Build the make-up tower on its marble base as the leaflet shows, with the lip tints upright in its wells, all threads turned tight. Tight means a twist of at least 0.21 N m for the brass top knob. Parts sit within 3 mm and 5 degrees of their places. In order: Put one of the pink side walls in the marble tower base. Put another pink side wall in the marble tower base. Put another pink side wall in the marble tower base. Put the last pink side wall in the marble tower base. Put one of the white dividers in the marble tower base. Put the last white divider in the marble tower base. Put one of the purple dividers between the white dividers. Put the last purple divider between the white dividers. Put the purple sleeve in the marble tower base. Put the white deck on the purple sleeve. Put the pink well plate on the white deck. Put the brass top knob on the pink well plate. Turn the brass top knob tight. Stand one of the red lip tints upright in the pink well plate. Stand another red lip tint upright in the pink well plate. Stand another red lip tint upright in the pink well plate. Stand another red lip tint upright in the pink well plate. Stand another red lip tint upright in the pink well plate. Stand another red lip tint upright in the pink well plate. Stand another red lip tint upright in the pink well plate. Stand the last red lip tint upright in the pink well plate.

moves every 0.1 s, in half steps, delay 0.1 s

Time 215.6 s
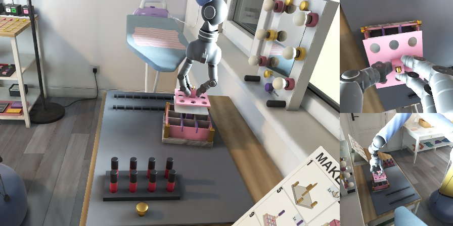C530 R534603464493600502402492518007t500484675i515518678m485509677e442464430

hold
hold
R498496499500502500500t500510496i500485494m500502501
R498496499500504500500t500506498i500489496
Rt500502499i500496499m500501500
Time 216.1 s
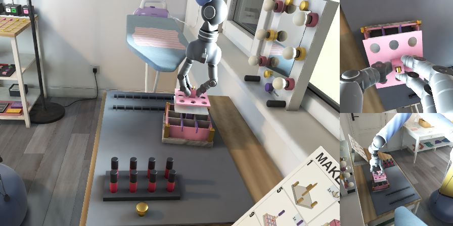C530 R534603464492600502402492520008t500483675i515518678m485510677e442464430

R496496501t500499500i500501500
Rt500498500i500502500m500502500
Rt500497500i500503500m500503500
Rt500496500i500504500m500505500
Rt500492500i500506499m500512500
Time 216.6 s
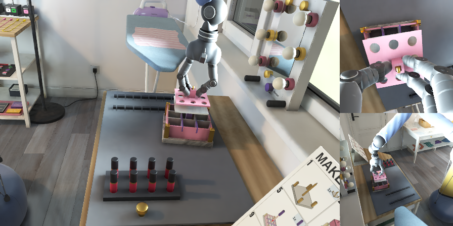C530 R534603464493600502402492520015t500480676i515521678m485512677e442464430

Rt500495501i500503500m500512501
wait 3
Rt500499500
hold
hold
R498476499
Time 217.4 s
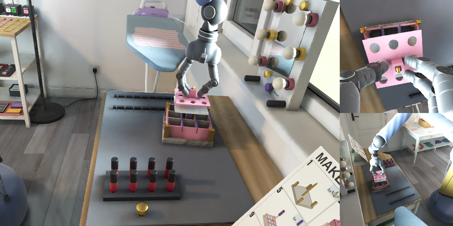C530 R534603464493600502402492520028t500474677i515524678m485524678e442464430

R495456494
R487444475501492498500
R477452448501486498500t500496500i500504500m500504500
R470480423501478498500t500495500i500505500m500505500e475482473
R468510410501474498500m500505500e479492468
